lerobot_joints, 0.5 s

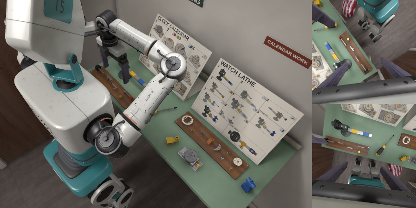R joints 113 2 -77 98 -65 100 -79, 299 60 259, 0 0 -100, 0 -100 0, 128. L joints 106 78 -80 127 -65 101 111, 314 285 206, -2 -16 -99, -84 54 -8, 128. Torso joints 391. Base. Camera -119 -585 1003, 44 42 -79, 70 -72 1
{"right_j1.pos": 112.6, "right_j2.pos": 2.1, "right_j3.pos": -77.0, "right_j4.pos": 98.0, "right_j5.pos": -65.4, "right_j6.pos": 99.5, "right_j7.pos": -79.5, "right_grip.pos": 100, "left_j1.pos": 105.6, "left_j2.pos": 78.0, "left_j3.pos": -79.7, "left_j4.pos": 127.0, "left_j5.pos": -64.7, "left_j6.pos": 101.0, "left_j7.pos": 110.9, "left_grip.pos": 100, "t1.pos": 391.4, "forward.pos": 0.0, "left.pos": 0.0, "turn_left.pos": 0.0}

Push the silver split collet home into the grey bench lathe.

{"right_j1.pos": 112.6, "right_j2.pos": 2.2, "right_j3.pos": -77.0, "right_j4.pos": 98.0, "right_j5.pos": -65.4, "right_j6.pos": 99.5, "right_j7.pos": -79.5, "right_grip.pos": 100, "left_j1.pos": 113.2, "left_j2.pos": 73.0, "left_j3.pos": -90.0, "left_j4.pos": 127.2, "left_j5.pos": -68.5, "left_j6.pos": 101.0, "left_j7.pos": 132.4, "left_grip.pos": 100, "t1.pos": 391.3, "forward.pos": -0.2, "left.pos": 0.0, "turn_left.pos": 0.0}
